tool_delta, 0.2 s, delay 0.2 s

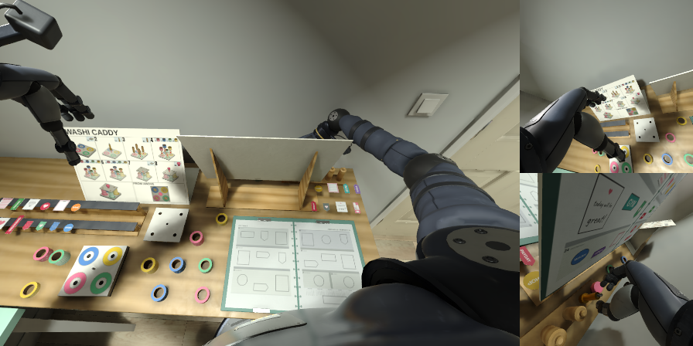R 158 615 530, -4 99 13, -95 0 -30, 26, tips 15 26 124, 24 67 125, 6 68 125, -10 40 66, -21 39 60. L -307 230 264, 0 100 0, 34 0 -94, 96, tips 15 12 123, 21 -106 124, 4 -106 125, -13 -107 122, -28 -104 102. Base. Head -20 52. Camera 725, 0 79 61, 100 0 0

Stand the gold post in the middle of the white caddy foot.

R504500530499500496491t501509498i499496499m500496499r500500499l500500499 L500500500 B500500500 E501500
